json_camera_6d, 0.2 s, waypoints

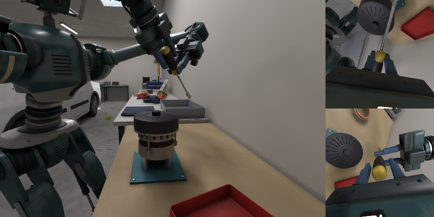R 21 -163 525, 47 63 62, 52 -76 39, 52. L 42 -134 554, -49 79 -37, 73 13 -67, 26. Base. Camera 327, 0 -98 -19
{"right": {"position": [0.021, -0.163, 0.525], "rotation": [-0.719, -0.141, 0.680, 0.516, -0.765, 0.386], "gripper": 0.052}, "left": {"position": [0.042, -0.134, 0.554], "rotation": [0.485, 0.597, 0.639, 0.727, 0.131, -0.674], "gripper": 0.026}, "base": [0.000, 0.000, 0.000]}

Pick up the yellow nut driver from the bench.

{"right": {"position": [0.024, -0.157, 0.530], "rotation": [-0.719, -0.140, 0.681, 0.515, -0.765, 0.386], "gripper": 0.052}, "left": {"position": [0.042, -0.134, 0.553], "rotation": [0.485, 0.597, 0.639, 0.727, 0.131, -0.674], "gripper": 0.002}, "base": [0.000, 0.000, 0.000]}
